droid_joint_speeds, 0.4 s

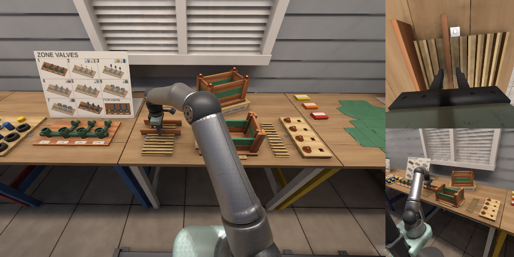R joints -23 48 17 70 -14 64 -50, 583 340 863, 0 0 -100, -100 1 0, 30. Torso joints 432. Base. Camera 14 151 1446, 71 1 -71, 1 -100 0

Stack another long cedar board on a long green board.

[0.00, 0.00, 0.00, 0.00, 0.00, 0.00, 0.00, 1.00, 0.000, 0.000, 0.000, 0.000]
